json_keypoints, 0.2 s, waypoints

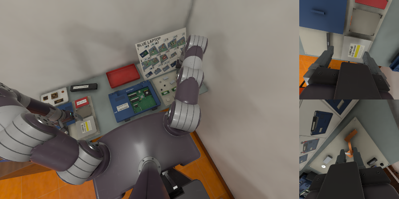R 459 -496 54, 0 0 -100, -53 -85 0, 27. L 362 362 102, 0 -1 -100, 0 -100 1, 94. Base. Camera -2 -24 873, 37 -16 -91, -40 -92 0
{"right": {"points": [459.3, -496.8, 173.7, 471.9, -476.6, 53.8, 447.0, -516.2, 53.6]}, "left": {"points": [361.9, 362.2, 221.8, 361.6, 304.5, 102.1, 361.5, 418.5, 101.5]}, "base": [0.0, 0.0, 0.000]}

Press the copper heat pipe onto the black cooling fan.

{"right": {"points": [461.8, -501.1, 154.7, 472.2, -484.2, 34.8, 451.6, -517.0, 34.7]}, "left": {"points": [361.8, 362.5, 221.7, 361.5, 304.7, 102.1, 361.5, 418.7, 101.3]}}
